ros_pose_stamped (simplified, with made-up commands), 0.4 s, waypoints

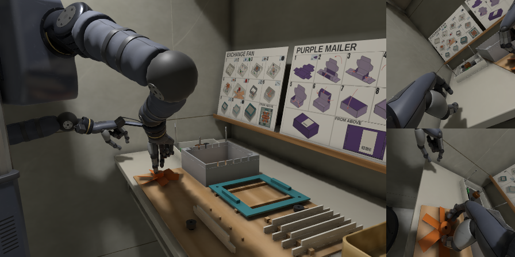R 290 -250 852, 0 0 -100, 88 48 0, 42, tips 15 18 125, 24 75 125, 7 75 126, -10 40 66, -22 39 60. L 370 -5 880, 47 -24 -85, -76 39 -53, 12, tips 15 -28 124, 15 -65 125, 6 -44 74, -10 -40 66, -21 -40 59. Base. Camera -427 -875 1189, 81 54 -22, 55 -83 -3
right_pose: {position: {x: 0.2897, y: -0.2495, z: 0.8523}, orientation: {x: -0.511, y: -0.860, z: 0.001, w: 0.000}}
right_gripper: {position: 0.0423}
right_thumb: {thumb_x: 0.0146, thumb_y: 0.0179, thumb_z: 0.1246}
right_index: {index_x: 0.0237, index_y: 0.0752, index_z: 0.1251}
right_middle: {middle_x: 0.0067, middle_y: 0.0753, middle_z: 0.1256}
right_ring: {ring_x: -0.0101, ring_y: 0.0404, ring_z: 0.0659}
right_little: {little_x: -0.0215, little_y: 0.0390, little_z: 0.0597}
left_pose: {position: {x: 0.3698, y: -0.0046, z: 0.8796}, orientation: {x: -0.501, y: 0.820, z: -0.234, w: 0.144}}
left_gripper: {position: 0.0117}
left_thumb: {thumb_x: 0.0149, thumb_y: -0.0280, thumb_z: 0.1243}
left_index: {index_x: 0.0151, index_y: -0.0654, index_z: 0.1251}
left_middle: {middle_x: 0.0059, middle_y: -0.0438, middle_z: 0.0741}
left_ring: {ring_x: -0.0100, ring_y: -0.0401, ring_z: 0.0657}
left_little: {little_x: -0.0212, little_y: -0.0396, little_z: 0.0592}
base: {forward: 0.0000, left: 0.0000, turn_left: 0.000}

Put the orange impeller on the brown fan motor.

right_pose: {position: {x: 0.2897, y: -0.2500, z: 0.8372}, orientation: {x: -0.505, y: -0.863, z: 0.001, w: -0.004}}
right_gripper: {position: 0.0291}
right_thumb: {thumb_x: 0.0146, thumb_y: 0.0261, thumb_z: 0.1246}
right_index: {index_x: 0.0237, index_y: 0.0696, index_z: 0.1257}
right_middle: {middle_x: 0.0066, middle_y: 0.0667, middle_z: 0.1256}
right_ring: {ring_x: -0.0104, ring_y: 0.0403, ring_z: 0.0652}
right_little: {little_x: -0.0213, little_y: 0.0390, little_z: 0.0598}
left_gripper: {position: 0.0109}
left_thumb: {thumb_x: 0.0148, thumb_y: -0.0285, thumb_z: 0.1240}
left_index: {index_x: 0.0149, index_y: -0.0650, index_z: 0.1250}
left_middle: {middle_x: 0.0057, middle_y: -0.0440, middle_z: 0.0745}
left_ring: {ring_x: -0.0100, ring_y: -0.0402, ring_z: 0.0655}
left_little: {little_x: -0.0209, little_y: -0.0396, little_z: 0.0592}
base: {forward: 0.0001, left: 0.0000, turn_left: 0.000}
